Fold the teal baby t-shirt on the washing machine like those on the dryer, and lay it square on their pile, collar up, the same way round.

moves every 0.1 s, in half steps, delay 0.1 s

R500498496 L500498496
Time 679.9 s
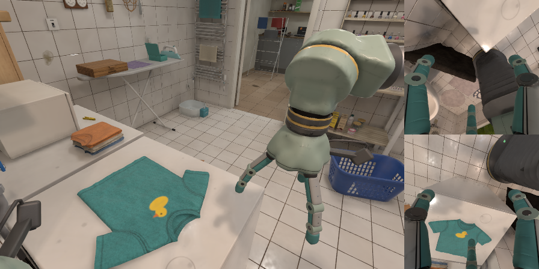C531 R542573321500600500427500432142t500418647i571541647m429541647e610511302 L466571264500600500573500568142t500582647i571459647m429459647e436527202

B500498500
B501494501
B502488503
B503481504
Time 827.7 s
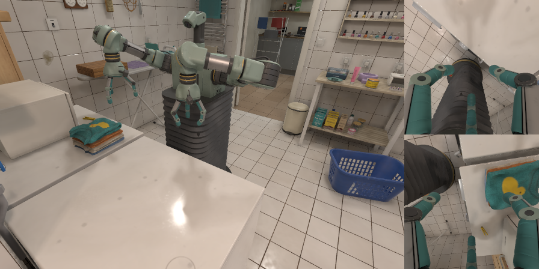C531 R413582484500600499404499471128t500428647i562536647m438536647e381529548 L492590436500600500419500441074t500545646i539478647m461477646e561545438

R554502598500510500500t500495500i505503500m496503500
R554504596500508500500i502501500m498501500
R552506590500508500500t500496500i504502500m496502500
R548508584502508498500
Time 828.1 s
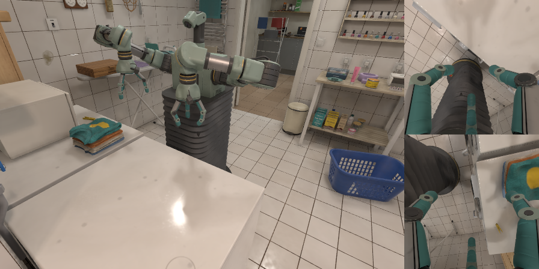C531 R422583499500600499403499475139t500422646i567539647m433539647e378529555 L492590436500600500419500441074t500545646i539478647m461477646e561545438

R544508574t500497500i503502500m497502500
R538508566502506498500t500497500i502501500m498501500
R532508556500504500500
R526506544500504500500
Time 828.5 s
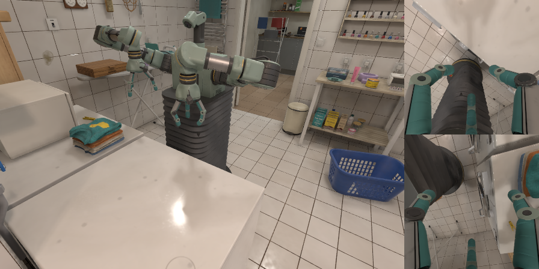C531 R428585510500600500402500479142t500418646i571541647m429541647e376530558 L492590436500600500419500441074t500545646i539478647m461477646e561545438

R518504530
hold
hold
R502498504
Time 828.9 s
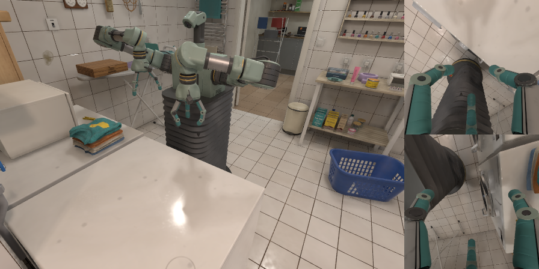C531 R431585515500600500402500480142t500418646i571541647m429541647e376530558 L492590436500600500419500441074t500545646i539478647m461477646e561545438

hold
hold
hold
hold
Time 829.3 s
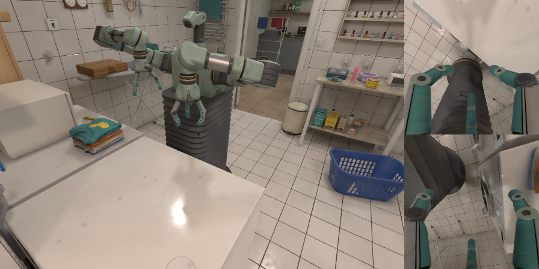C531 R431585515500600500402500480142t500418646i571541647m429541647e376530558 L492590436500600500419500441074t500545646i539478647m461477646e561545438

R502498502
hold
hold
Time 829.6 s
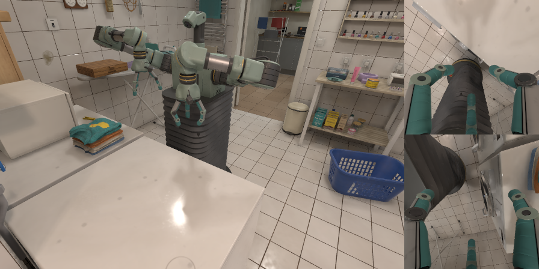C531 R431585515500600500402500480142t500418646i571541647m429541647e376530558 L492590436500600500419500441074t500545646i539478647m461477646e561545438

hold
hold
hold
hold
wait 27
done
